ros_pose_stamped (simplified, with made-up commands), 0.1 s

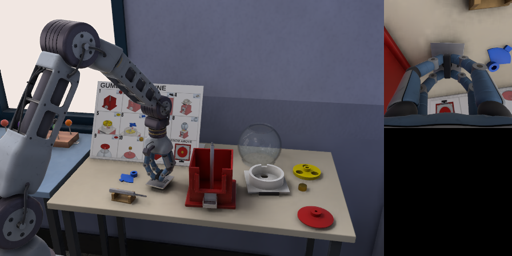R 790 -227 44, -1 0 -100, 18 98 0, 7, tips 19 -13 146, 18 10 146, -18 10 146, -18 -13 145. Base. Camera -302 -575 728, 89 19 -41, 20 -98 -1
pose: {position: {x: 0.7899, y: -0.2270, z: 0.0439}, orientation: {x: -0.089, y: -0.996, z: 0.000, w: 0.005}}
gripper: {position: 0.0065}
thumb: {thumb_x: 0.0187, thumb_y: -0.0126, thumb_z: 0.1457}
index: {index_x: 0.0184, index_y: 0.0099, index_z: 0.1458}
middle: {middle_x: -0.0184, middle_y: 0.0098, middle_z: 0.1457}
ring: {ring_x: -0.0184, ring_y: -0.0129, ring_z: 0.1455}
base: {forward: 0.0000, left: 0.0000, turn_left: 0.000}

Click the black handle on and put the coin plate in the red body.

pose: {position: {x: 0.7899, y: -0.2270, z: 0.0469}, orientation: {x: -0.089, y: -0.996, z: 0.000, w: 0.004}}
gripper: {position: 0.0000}
thumb: {thumb_x: 0.0184, thumb_y: 0.0196, thumb_z: 0.1256}
index: {index_x: 0.0184, index_y: -0.0338, index_z: 0.1123}
middle: {middle_x: -0.0184, middle_y: -0.0341, middle_z: 0.1130}
ring: {ring_x: -0.0184, ring_y: 0.0298, ring_z: 0.1149}
